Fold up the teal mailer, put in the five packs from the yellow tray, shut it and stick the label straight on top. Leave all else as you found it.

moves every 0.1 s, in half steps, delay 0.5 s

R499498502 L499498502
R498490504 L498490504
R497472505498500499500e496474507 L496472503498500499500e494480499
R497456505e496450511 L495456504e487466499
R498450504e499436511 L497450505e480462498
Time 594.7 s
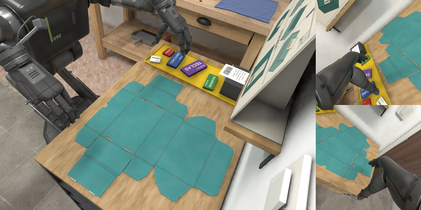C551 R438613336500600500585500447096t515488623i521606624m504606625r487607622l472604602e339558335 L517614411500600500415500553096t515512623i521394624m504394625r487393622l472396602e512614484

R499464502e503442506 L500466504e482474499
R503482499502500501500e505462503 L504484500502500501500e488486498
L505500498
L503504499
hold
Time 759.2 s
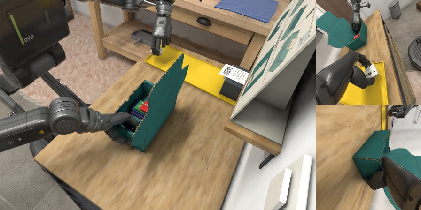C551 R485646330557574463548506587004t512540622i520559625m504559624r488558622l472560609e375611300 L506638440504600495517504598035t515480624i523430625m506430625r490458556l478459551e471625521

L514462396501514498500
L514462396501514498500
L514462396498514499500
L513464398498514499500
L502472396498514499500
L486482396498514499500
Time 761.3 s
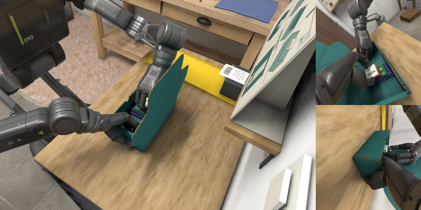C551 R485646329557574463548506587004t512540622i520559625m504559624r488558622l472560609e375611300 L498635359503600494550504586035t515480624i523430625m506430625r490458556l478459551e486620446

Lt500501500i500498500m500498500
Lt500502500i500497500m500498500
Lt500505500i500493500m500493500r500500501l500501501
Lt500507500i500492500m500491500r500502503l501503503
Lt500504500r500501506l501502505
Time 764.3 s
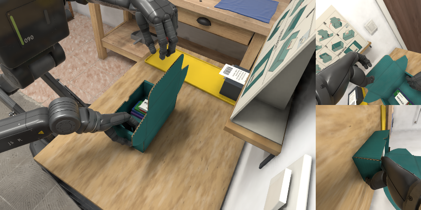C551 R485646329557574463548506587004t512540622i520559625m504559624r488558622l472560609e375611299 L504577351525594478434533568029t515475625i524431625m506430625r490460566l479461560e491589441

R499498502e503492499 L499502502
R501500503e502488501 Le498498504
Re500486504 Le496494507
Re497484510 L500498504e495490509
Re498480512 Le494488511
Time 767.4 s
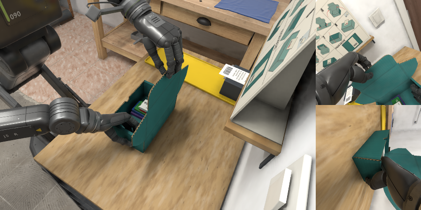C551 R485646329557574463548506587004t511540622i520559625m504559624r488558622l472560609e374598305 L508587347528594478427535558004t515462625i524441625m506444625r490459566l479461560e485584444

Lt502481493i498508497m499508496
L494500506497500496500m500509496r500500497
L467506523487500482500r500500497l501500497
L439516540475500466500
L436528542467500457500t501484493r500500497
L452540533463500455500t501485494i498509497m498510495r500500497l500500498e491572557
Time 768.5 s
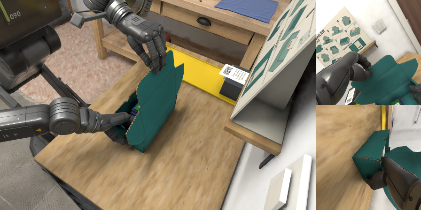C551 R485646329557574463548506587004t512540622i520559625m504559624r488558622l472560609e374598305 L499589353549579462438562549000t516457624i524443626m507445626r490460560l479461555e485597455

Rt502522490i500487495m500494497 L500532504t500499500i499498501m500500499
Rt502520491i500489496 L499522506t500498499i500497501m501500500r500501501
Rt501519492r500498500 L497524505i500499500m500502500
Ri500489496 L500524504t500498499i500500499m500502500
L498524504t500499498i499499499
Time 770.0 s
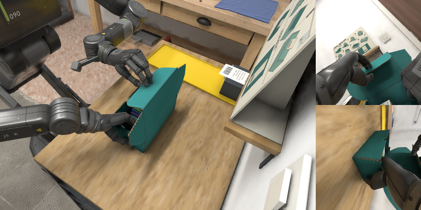C551 R485646329557574463548506587004t511539622i520559625m504559623r488558623l472560609e374598305 L494609356568550446461587531028t515473624i523430625m506429625r490460563l478461556e479615465

hold
R502494501t501510496i500494498m500497499r500499500 L498490504i499503500m500504501
R507492499t500499500i500499500m500499500r500499500 L492468507m500504501e507484495
R512488500i500501500m500501500r500501500l500501500 L481446514m500504501e512478495
R512488500t500499500i500502500m500502500r500502500l500502500 L468434526i500502500e512478495
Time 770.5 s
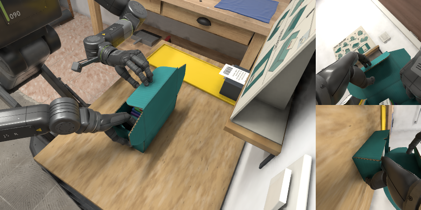C551 R485646329557574463548506587004t511539622i520559625m504559623r488558623l472560609e374598305 L494609356568550446461587531038t515478624i524426625m506425623r490460565l479461558e479615465

R508490498t500499500i500503500m500503500r500503500l500503500 L456436542507508508500e517474514
Rt500498500i500503500m500503500r500503500l500504500 L448440565518522521500m500499500e528456548
Rt501489500i500507500m500508500r500511499l500509500 L469458581516524534500t500499500i500501500m500501500e527456579
Rt502489501i500507500m500507501r500508499 L513488587497512542500t500494499i500503499m500504499r500500499l500500499e510480602
R489478508t503491501i500505500r500507499 L552510588482496545500t500499500i500501500m500501500r500500501l501500500e492498614
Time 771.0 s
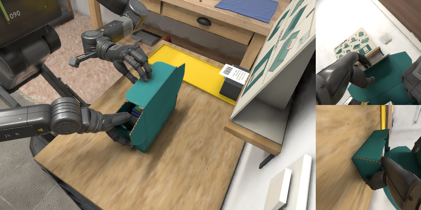C551 R487645329557574463548506587008t512537623i520560625m503560624r488559623l473561609e376597305 L491602358568550447461586531035t515479624i523428625m506428625r490460566l479461560e480612464

R473438515t502496501 L568518588477490546500t500494499i500503499m500503499r500500499l500500499e482500620
R464414512508500502500 L570516584477488546500t500501500i500498500m501498500r500500501l500500501e477492615
R461428504527498506500t501499501 L570522580476488548500e472486608
R465448492541498509500i501500501l500501501 L578526557477488546500t500503501e474486584
R468452487547500510500m501501500 L592534528477488546500e481494547
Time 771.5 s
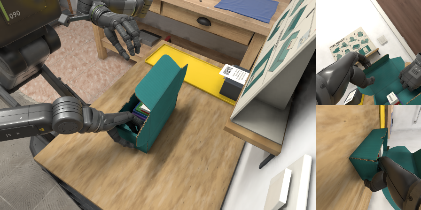C551 R487644329557574463548506587025t513527623i520568625m503568624r488569622l473570609e376597305 L486594375547567442445573541030t515476624i523431625m506431625r490460565l479461559e484605484

R474460481549510506500t500499500i500501500m501502500r500501500l500501500 L598540501477488546500e492506510
R480472473550526505500i500501500 L598542488475488546500l500500499e501512487
R485482464553540504500 L598542483475488546500
R485484464551544503500 L596540482478488545500
R485484464551546503500 L576532487482490536500
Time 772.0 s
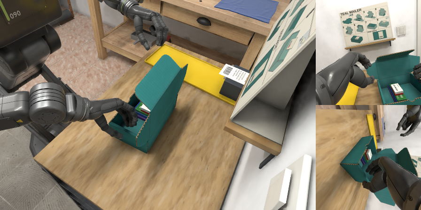C551 R480629331555580475547495588029t515525624i521569625m503569625r488570622l473571609e369591302 L502599392526569432418553522031t515476624i523430625m507430625r490460566l479461560e479603506

R484484466551546503500 L536514493490494518500
R484484466553546504500 L508502498
R484484466551544503500
R490484465551544503500
R496484466551546503500e479470493 L497498501500500500500
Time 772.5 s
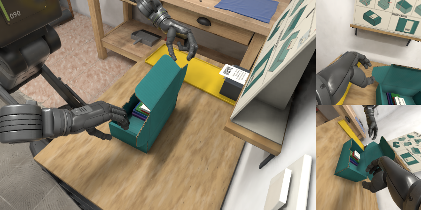C551 R474622324550587503569459560032t515524624i521570626m504571625r488571622l473572609e357592300 L529611389505559420401514504032t515477624i523429625m507429625r490460566l478461559e479605502

R505484471548542504500
R510484478544538504500e499486497 L499498502
R516486484541534504500e504520505
R521486487544538504500e509552512
R526488487548544504500
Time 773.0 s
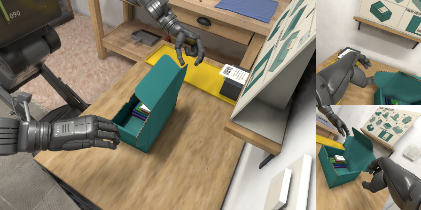C551 R471619315552583522584446506032t515524624i521570626m504571625r488571622l473572609e349588299 L532612388504557418401510502032t515477624i523429625m507429625r490460566l478461559e479606501

R528488486553548504500
R530486487554548502500
R532486488553548504500
R530486491551546503500
R521490495536532501500
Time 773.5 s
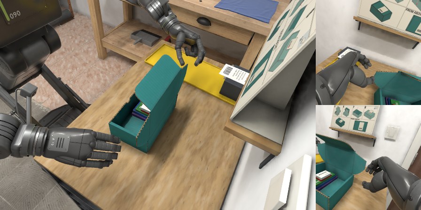C551 R476615310559573534579456458032t515524624i521570626m504571625r488571622l473572609e350594301 L532612388504557418401510502032t515477624i523429625m507429625r490460566l478461559e479606501

hold
hold
hold
hold
hold
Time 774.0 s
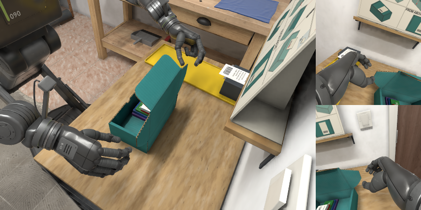C551 R484612307572558537554487417032t515524624i521570626m504571625r488571622l473572609e359607306 L532612388504557418401510502032t515477624i523429625m507429625r490460566l478461559e479606501

hold
L499498502
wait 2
R523498517500498500500t500504500i500496500m500496501r500496500l500496500 L488498484500494500500t500496500i500503500m500504500
R545498534500496500500t500504499i500497499m499500500r500494500l500495500 L479498468500490500500t500495500
R547498547t501509499i500495499m500499500r500494500l500495500 L474498456500492500500t500495500i500503500m500505500
R530496541t500504500i500495500m500496500l500497500 L479498459t500495500i500503500m500505500e504512459
R512496527i500497500r500495500l500496500 L483496472t500495500i500503500e505504475
Rt499502501i500497501m500495500r500495500l500496500 Li500503500m500505500e503500490
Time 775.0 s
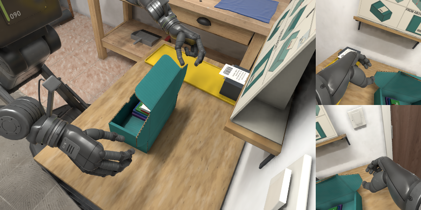C551 R485612307573557537551489415032t515524624i521570626m504571625r488571622l473572609e361608307 L532612388504557418401510502032t515477624i523429625m507429625r490460566l478461559e480607500

R498498504t500503500i500496500m500495500r500495500l500496500 Lt500496500i500503500m500505500
Rt500504500i500496500m500495500r499500500l500496500 Lt500496500i500503500m500505500
Rt500505500i500494500m500495500l500496500 Lt500495500i500503500m500505500
Ri500495500m500495500l500496500 Lt500495500i500503500m500505500
Rt500505500i500495500m500495500l500496500 Lt499495500i500503500m500505500
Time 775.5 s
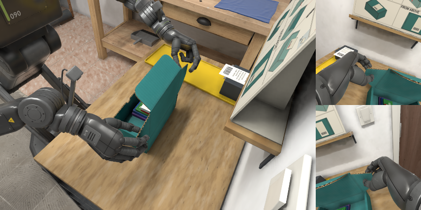C551 R493612315572557538553489416019t515530624i521563625m504565626r488563622l473565609e370610310 L527612380508557419401510497018t515469625i523434625m507437625r490460566l478461559e480610492

Rt500501500i500494500m500495500l500496500 Lt499500500i500504501m499500500
Ri500494500m500494500l500496500
Rt500504499i500499499m500499499r501498499l500495500 Li500505500
Rt501510497i499498498m500499499l500496500 Li500507499
Rt502516494i499496497m500500498
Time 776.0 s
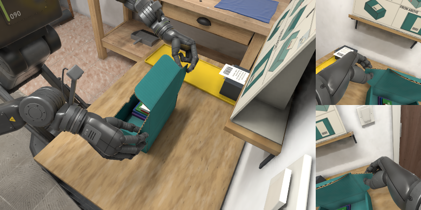C551 R493612316572557538553489416007t515536625i521557626m504558626r487562622l473559609e370610310 L527612380508557419401510498007t516464625i523439625m507444626r490460566l478461559e480610492

Rm500497498 Lt500498500i500503500
Rt501513496i500495498m500496498l500499500 L497498501t501493498i500501499m500503498r500500499
Rt501511497m500495498r500498499 Lt501488496i499502498m500505497r500500497l501500497
R497498501500502500500 L496498503500496500500t501486495i499504497m500507497
R491498509500514500500 L488498505500484500500t501488496r500500497
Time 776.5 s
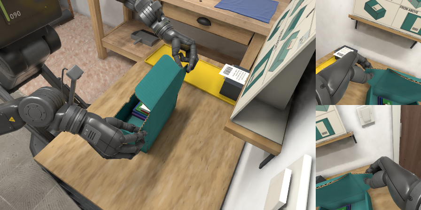C551 R493612316572557538553489416002t515537624i521553625m504556626r488562621l473553609e370610310 L527612380508557419401510498005t515464625i523446625m506443626r490460566l478461559e480610492

R482500515500530500500r500499500 L478498506500468500500i499505498r500500497l501500498
R475500525500538500500e512534527 L465498506500460500500l500500498
R473498533500540500500e520532529 L457498504500460500500r500500497l500500498
R477498542500534500500 L455498495500466500500i499504499r499500497l500500498
R485500549500528500500 L453500486500472500500
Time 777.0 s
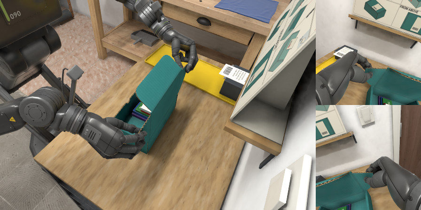C551 R493612316573557538552489415000t515539624i521553625m504556625r488561621l473552609e370611310 L527612380509557419401510496000t515461624i523447624m506444625r491460563l479461557e480611491

R494500552500522500500 L454498477500478500500t503492497i499506498m499508496r500499497l500499498
R502500554501520498500t502507497i499491497m501494498 L456498469500480500500e491512433
R509500550501516498500 L463498464500482500500i498509497l500499498e492506432
R515500547502514501500t500508497i499491497m500499499 L471498461500486500500i498508497m500503499r499499499l500499499e492504436
R518500542501512503500 L479500463500490500500i498507497m501500500l500499499e491502442
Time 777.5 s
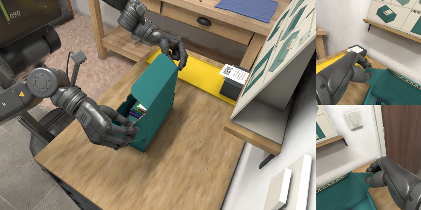C551 R487612321581558513524489403000t514541624i521554625m504557626r488561621l473552609e375620318 L519612381534558426407510465000t513458623i524446625m506443626r490460559l479461554e476619479

R522500539500508500500 L484500464500492500500e493500450
R518500530 L488500473t498489496r500498499
R510502519502494501500t496507497 L493500484500504500500t496490497i498512496m500501500
R494502494502482501500 L501500510499518502500
R482504474502470501500t497505498i500488497m501497499 L512500532499530502500t496494498i499511497m500502500
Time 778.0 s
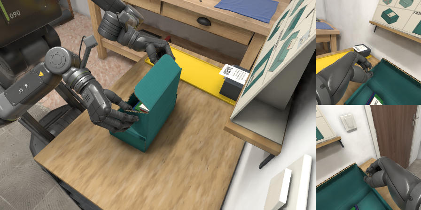C551 R488612331582557499506489401000t517540624i520558626m504553624r488560621l473552609e385624326 L512612375546557433414510449001t517461624i524442626m506448623r490459557l478459551e474621464

R484502459499462502500t500502500i500496499m500499500e424478440 L525500541500538500500t499498499i500503499m500501500
R490502456499462502500t502499501i500503501m500503501r500501500l500501500e430468441 L531500535500538500500t502502500i500497501m500499500r500501500
R497500469500474500500t502498501i500505501m499504501r500502500l500502500 L523500524500526500500t503502500i500495501m500497500
R498498487t501497500i500506500m500504500r500503500l500503500 L509498509500512500500t502503501i500495501m500497500
Rt500496500i499505500m500503500r500503500l500503500 L499496502t501504500i500496500m500496500
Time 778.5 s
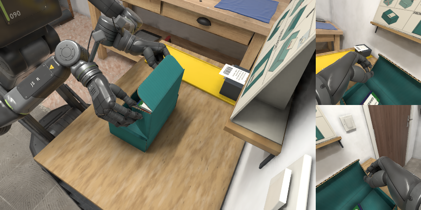C551 R489612331582557500507489401002t517542623i520562627m504555625r488560621l473552609e383624325 L512612374546557432414510450002t518459624i524440626m506445624r490457556l478459551e475621467

R494496499500498500500t499492500i500505499m500506500r500506500l500508500 L497496505500502500500t500507500i500495499m500494500r500500502l500501501
R480498496500490500500t498487500i500506498m500511500r500511500l499517500 L493498521500510500500t498512500i500492498m500489500r500500504l501502503
R461500492500480500500t498482501i501509498m500513500r500514501l499520500 L486498538500518500500t497517501i500489499m500484501r500501503l501502505
R451498489500476500500m500511500r500512500l500515500 L483498548500524500500r500501506l500501503e498480583
R455498487499472502500t499491500i501505500r500505500l500509500 L485500544502526501500t498509500i500496500l500500502e498470586
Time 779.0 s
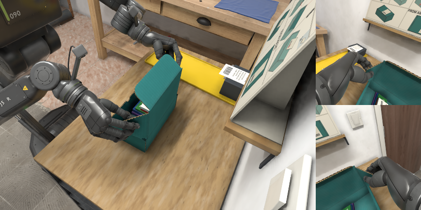C551 R487612325580557517528489404007t518540624i520565627m504559625r488563621l473554609e373619317 L516612379530558424405510469007t519462624i524436627m507443624r490458556l478459551e477618481

R486502472495466513500r500499500 L516504529512534502500t498503500r500501504l500500502
R520504452489458524500l500502500 L550508514525544505500r500500502
R539506442486454529500i500499500 L571508505531548506500r500500502
R545510443487452527500 L573508497529548505500r500500502l500500502
R562518470490448518500 L560516467519552503500
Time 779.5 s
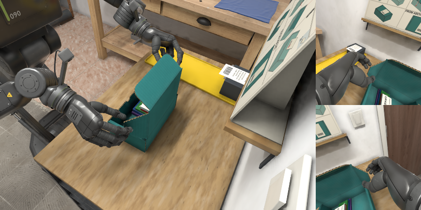C551 R480612323577558527540490409038t515521625i521575625m504574625r488578622l472575609e360615311 L513612386521558421402510482039t517480625i524424626m507426625r490459562l478461555e476615495

R576524499496448507500 L545524438509552500500
R555520512497464501500 L525520447501534498500l501500501
R523506508498486499500 L508506477
L496498498500502500500
hold
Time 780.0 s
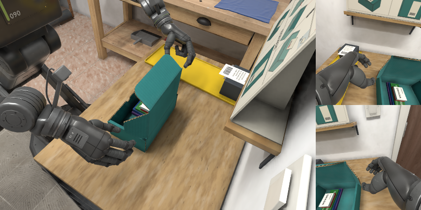C551 R484615313553572544569493428041t515519624i521575626m503575625r488576622l472578609e364601304 L524615389493572431402506517042t515481625i524425626m507425625r490460565l478461557e482602500

hold
hold
hold
L500498500
hold
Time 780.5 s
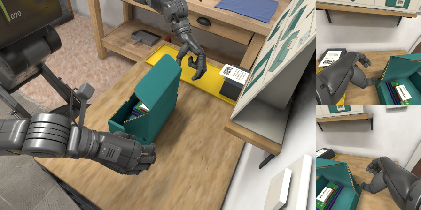C551 R494619313538575554585494448041t515519624i521575626m503575625r488576622l472578609e377599307 L529619380476574437409505541041t515481625i524425626m507425625r490460566l479461559e485599491

R497498501
hold
L500498500
hold
hold
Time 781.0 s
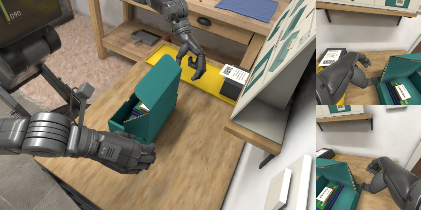C551 R494619313538575554585494448041t515519624i521575626m503575625r488576622l472578609e377599307 L529619380476574438409505541041t515481625i524425626m507425625r490460566l479461559e485599491

R491498520500492500500t500498500i500502500m501502500r500502500l500502500 L485498494500516500500t500502500i500498500m500498500
R487498541502482501500 L472498485500530500500
R491498550501480503500t500498500 L466498474500530500500
R500498550499484502500t500501500i500499500m500499500r500499500l500499500 L465498469500520500500t500499500i500501500m500501500
R510496549500490500500r500498500l500498500 L465498465i500502500
R514498544500498500500t501503501i500497500m500497500r500497500l500497500 L469498465t501496500i500503500m500503500
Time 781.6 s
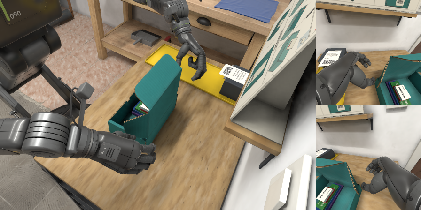C551 R494619313538575554585494448041t515519624i521575626m503575625r488576622l472578609e377600307 L529619380476574438409505541042t515481625i524425626m507425625r490460566l479461559e485599490

R516498536500512500500t501504500m500499500r500497500l500497500 L476498469500488500500t501495499e503498481
R513500530500524500500t502512498i500494499m500497499r500494500l500494500 L482498474500476500500t502488498i499505499m500505499r500500498l500500499
R510498524501528498500t503522495i500489498m500494499 L487496479500472500500t503479495i499510498m499509497r500500497l500500497
R507498520501526498500t503522494i500488497m500493498r500495500l500495500e504504502 L487498482500474500500t503478495i499511498m499510497
R507498516501524498500t503522493i500487497m500493498r500496500l500496500e507502504 L490498485500476500500t503476492i499513497m499512496r500500497
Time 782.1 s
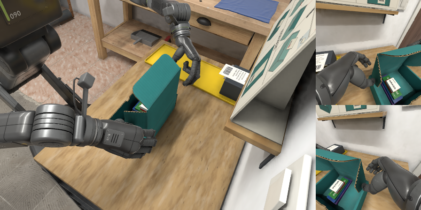C551 R494619325530575559591495460043t514518624i521576626m504576625r488576622l473578609e380601308 L521619373465575443418504557043t514482625i524424626m507424625r490460566l479461559e486600485

R509496512500520500500t502517494i499487496m500495498 L492498486498480499500i499511497m500510497r500500497l501499498
R508496511500514500500t502514495i499486496m500493499r500497500l500497500 L495496488498486499500t502484495i499512497m500512497l501499498
R507496508t502510497i499488497m500494500r500495500l500495500 L499498490500492500500i499510497m500511497r500500497l501499498
R508496507i500489497m500495500r500495500l500495500 L500498491i499509498m500510498r500500497l500500498
R508496507t503510497i500487497m500494499r500495500l500495500 L499496490t502487495i499509498m500511497l500500498
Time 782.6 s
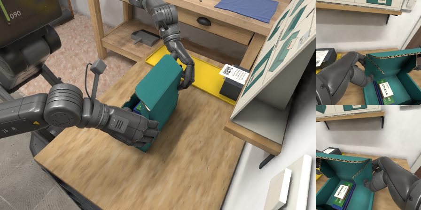C551 R497619331541575552582495443017t515536621i521567624m504569624r488569622l473571609e381602309 L518619367476575438409504541016t515464621i523433624m506433623r490460563l479461557e486601482

R507496508501500498500t503512496i500487496r500495498l500496500 L496498491r500499497l500500498
Rt503513495i500487496m500494498r500495498l500497500 Lt503485494i499510497m500511496l500499498
Rt504514494i500486495m500493498l500497500 Lt503484493i499511496m499512495
Lr499499499
Rl500498500
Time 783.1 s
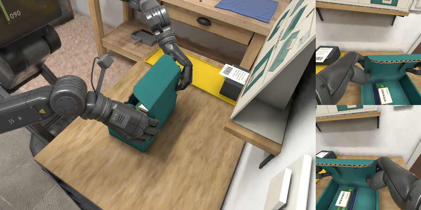C551 R500620332545575548577496436002t514544619i520560623m504562623r488564622l473565609e383602310 L518619365482575436405504532001t515456620i522442623m506440623r490460559l479460553e486602479

Rt504515494i500486495m501493497
Lm500513494r500498499l500499500
hold
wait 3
Rt504509497i499491497r501497499 L492498493t503489496i500508498m500509496
R502496508500498500500t503505499i499494498m500496498r500498499 L494498494t502493498i500505499m500506498
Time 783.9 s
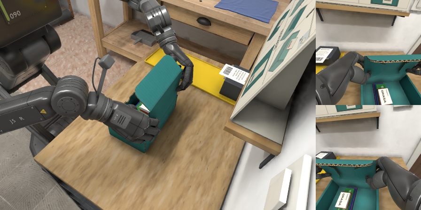C551 R500619332546575548576495435001t513543620i521558624m504561624r487563622l473559609e383602310 L519619364482575436405504532000t514457620i522443624m506441623r490457556l478458551e486602479

R501496507t501502499i500498499m500498499r500499500 L493498496t501498499i500502499m500502499
R497498505t500500499i501500500m500501500r500501500 L493498501t500499500i499500500m499500500
R493498501t500499500i501501500m500501500r500502500l500502500 L493500508t500500499i499499500m500499500
R488498493t501500500r500501500l500501500 L497500514i499500500m500501500
R485498485t501500500i500501500m500501500r500501500l500502500 L503500520t500500499i500500499m500500499
R482498479t500499500i500502500m500503500r500502500l500503500 L510498524t500501500i500499499m500500499
R480496473t501488501i500510500m500510500r500508500l500509500 L511498529t501511501i500491499m500492499r500502502l500501502
R477496467t501490502i499506500m500505500r500502500l500507500 L512496532t501510502i501493500m500495500r500502504l501502503
R474496460t502483502i499510500m500508500r500506500l500510500 L515496538t502516503i501488501m500491501l500501502
